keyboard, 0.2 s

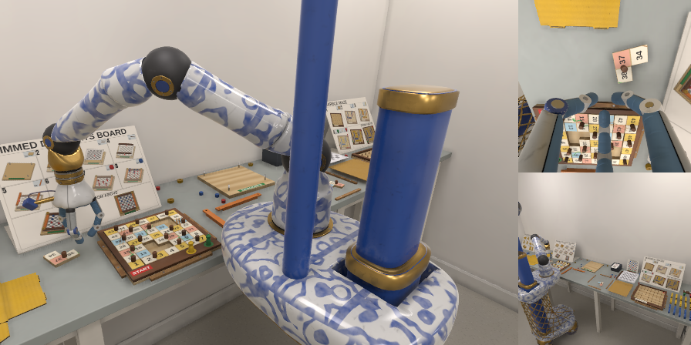R -436 464 723, 2 100 0, -21 1 98, 24, tips 0 -20 146, 18 10 146, -18 10 146. Base. Camera 542, 1 36 93, 100 -3 0

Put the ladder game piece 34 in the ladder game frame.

> a37 f5 s5 e1
